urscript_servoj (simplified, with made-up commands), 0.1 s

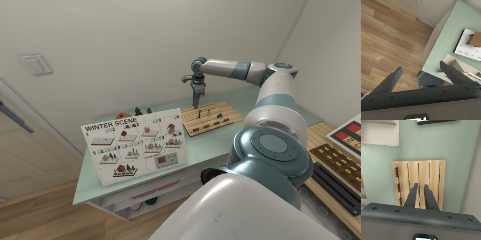R joints 84 85 -86 101 89 -87 -39, 478 -602 133, 0 1 -100, 82 -57 0, 22. L joints 104 27 -90 79 101 -99 58, 683 160 309, 0 0 -100, 9 -100 -1, 128. Torso joints 700. Base. Head -47 44. Camera 111 -62 629, 49 -53 -70, -73 -68 0
right: servoj([1.4615, 1.4796, -1.5080, 1.7594, 1.5541, -1.5208, -0.6852])
right: rq_move(211)
left: servoj([1.8183, 0.4739, -1.5712, 1.3822, 1.7665, -1.7250, 1.0109])
left: rq_move(0)
set_torso([0.700])
set_base([0.000, 0.000, 0.0000])
set_head([-0.8220, 0.7694])

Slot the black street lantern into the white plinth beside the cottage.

right: servoj([1.4325, 1.5355, -1.5167, 1.7423, 1.5529, -1.4876, -0.9096])
left: servoj([1.8180, 0.4733, -1.5716, 1.3808, 1.7661, -1.7251, 1.0100])
set_base([0.000, 0.000, 0.0001])
set_head([-0.8195, 0.7687])
